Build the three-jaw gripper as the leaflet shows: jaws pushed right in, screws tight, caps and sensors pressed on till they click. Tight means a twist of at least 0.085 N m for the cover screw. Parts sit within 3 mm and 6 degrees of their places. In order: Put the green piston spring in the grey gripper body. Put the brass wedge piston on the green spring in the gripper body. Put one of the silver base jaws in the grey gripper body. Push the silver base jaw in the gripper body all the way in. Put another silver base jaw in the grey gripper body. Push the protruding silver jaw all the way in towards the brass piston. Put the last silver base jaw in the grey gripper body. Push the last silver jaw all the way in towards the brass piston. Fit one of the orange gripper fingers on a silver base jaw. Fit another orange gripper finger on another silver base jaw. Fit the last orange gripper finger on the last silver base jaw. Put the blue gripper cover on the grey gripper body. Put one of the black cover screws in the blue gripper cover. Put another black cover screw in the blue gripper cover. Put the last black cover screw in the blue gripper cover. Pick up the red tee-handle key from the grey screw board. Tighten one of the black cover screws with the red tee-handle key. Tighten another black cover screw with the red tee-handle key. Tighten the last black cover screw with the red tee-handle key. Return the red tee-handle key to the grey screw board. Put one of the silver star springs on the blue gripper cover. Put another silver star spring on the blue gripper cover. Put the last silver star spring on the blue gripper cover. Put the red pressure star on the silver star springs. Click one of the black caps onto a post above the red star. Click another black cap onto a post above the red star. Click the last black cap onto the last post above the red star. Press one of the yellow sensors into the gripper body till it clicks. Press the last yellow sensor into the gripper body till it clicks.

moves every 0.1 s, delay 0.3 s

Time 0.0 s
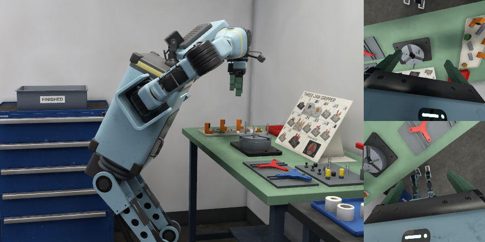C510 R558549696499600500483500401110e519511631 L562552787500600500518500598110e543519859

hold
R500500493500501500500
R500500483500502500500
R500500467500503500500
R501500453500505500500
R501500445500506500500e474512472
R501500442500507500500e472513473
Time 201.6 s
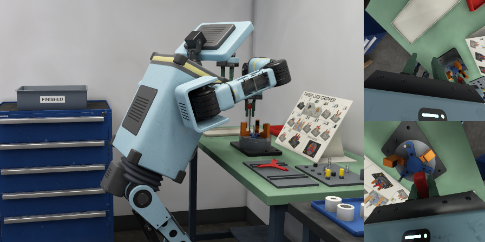C510 R582584776500600500410500543017e596526700 L562549843500600500577500436038e494527862

R501501501500558500500
R501501501500558500500
R501500501500558500500
R500500500500558499500
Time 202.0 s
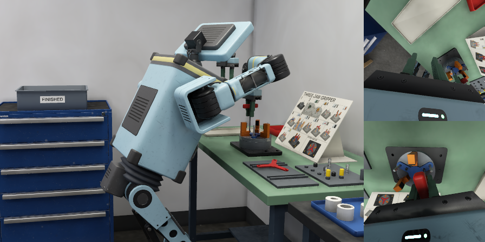C510 R582584776499600499465500593017e594522700 L562549843500600500577500436038e495527862

R500500500500554499500
R500500500501534500500
R501500500500512500500
R500500501500502500500
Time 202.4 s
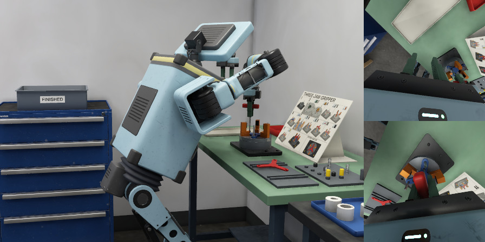C510 R582584776499600499549501587017e591517701 L562549843500600500577500436038e495527862

hold
hold
R500495500501497500500
R500491500501493500500
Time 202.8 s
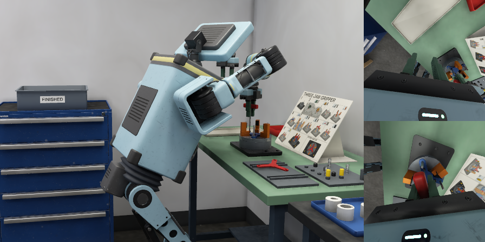C510 R582584776499600499573501568017e590515701 L562549843500600500577500436038e495527862

R500492500500489500500e499497499
R500496500500483500500
R500499501500468500500
R500500500500454500500
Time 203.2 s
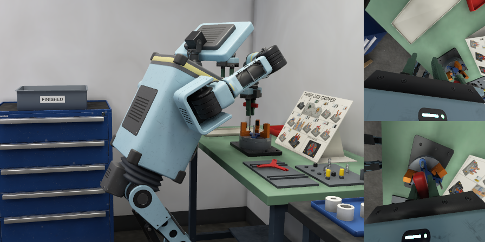C510 R582582776500600500569500572017e590514700 L562549843500600500577500436038e495527862

R500500500500447500500
R499500500500446500500
R499501500500446500500
R500501500500446500500
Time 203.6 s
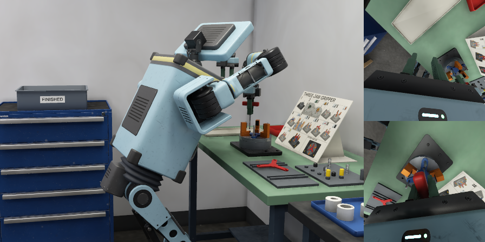C510 R582581777500600500530500595017e591517700 L562549843500600500577500436038e494527862

R500500500500446500500e503508502
R499500500500445500500
R499500499500445499500
R500500499500446500500
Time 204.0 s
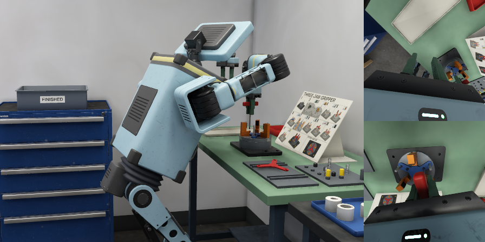C510 R582581776499600500452500587017e594523700 L562549843500600500577500436038e494527862

R500500499500446500500
R500500500500446500500
R500500499500445500500
R500500500500445500500
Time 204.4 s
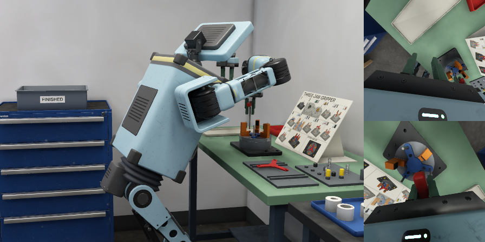C510 R582581776499600500401499514017e596528700 L562549843500600500577500436038e494527862

R500500499500446500500
R500500500500446500500e501505501
R500500499499445500500
R500500500499445500500
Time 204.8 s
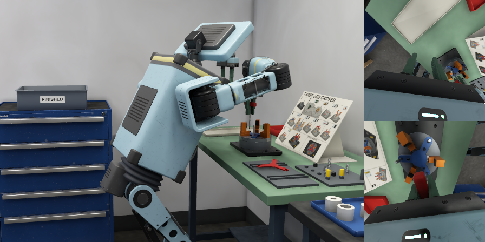C510 R582581776500600500422500437017e598532700 L562549843500600500577500436038e494527862

R501500500500446500500
R501500500500446500500
R501500500500445500500
R500500500500445500500
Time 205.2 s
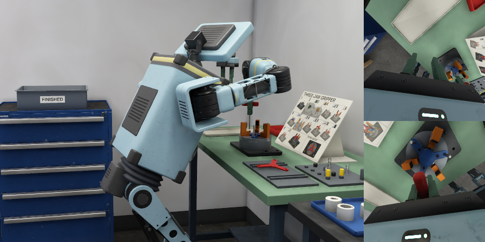C510 R582581776500600499493499400017e598535701 L562549843500600500577500436038e495527862

R500500500500446500500e500503502
R501500500500447500500
R501500501500455500500
R500501500499467500500
